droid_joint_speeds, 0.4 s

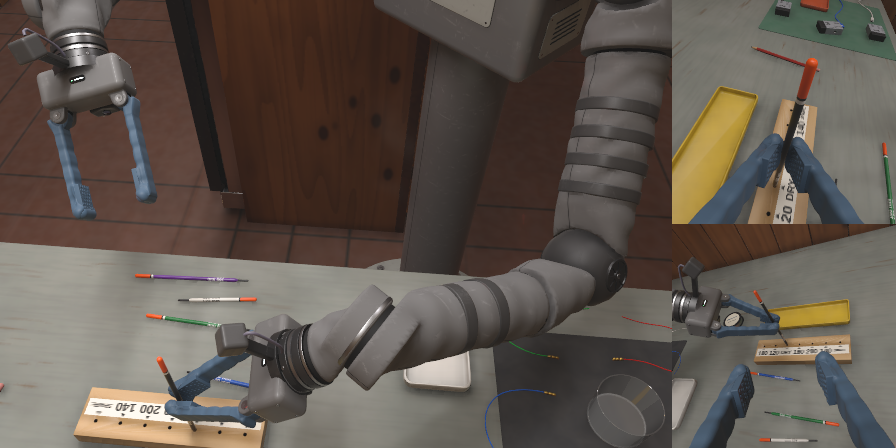R joints 73 34 -67 89 -103 59 -23, 660 -6 249, 32 75 -59, 83 -51 -21, 60. L joints 33 25 -17 86 -142 71 -48, 717 189 109, 63 -54 -56, -65 -76 0, 4. Camera 770 515 728, -44 -50 -75, -75 66 0

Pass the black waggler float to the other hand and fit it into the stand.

[0.00, 0.00, 0.00, 0.01, 0.00, 0.00, 0.00, 0.52, -0.01, 0.00, 0.01, 0.00, 0.01, -0.02, -0.01, 0.73]
